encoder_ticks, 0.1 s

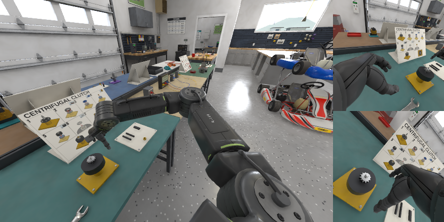R joints 98 37 -95 105 67 -63 52, 556 -61 160, 0 0 -100, 92 38 0, 56, tips 13 -8 104, 13 85 105, 5 37 62, -9 34 56, -18 33 50. L joints 63 96 -65 139 68 -32 88, 432 232 202, 19 -72 -67, -97 -26 0, 46, tips 13 -10 105, 20 -68 105, 5 -69 106, -8 -33 55, -18 -33 50. Torso joints 653. Base. Camera 120 -57 543, 63 -56 -54, -66 -75 0
3158,2466,967,3238,2814,1333,2645,56,13,-8,104,13,85,105,5,37,62,-9,34,56,-18,33,50,2770,3143,1309,3631,2825,1683,3054,46,13,-10,105,20,-68,105,5,-69,106,-8,-33,55,-18,-33,50,653,0,0,2048

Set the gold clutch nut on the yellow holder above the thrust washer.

3138,2558,960,3242,2843,1389,2529,40,12,4,104,12,74,105,5,37,62,-9,34,56,-18,33,50,2770,3143,1309,3631,2822,1683,3055,46,12,-10,105,20,-69,105,5,-69,106,-8,-33,55,-17,-32,50,653,0,0,2048
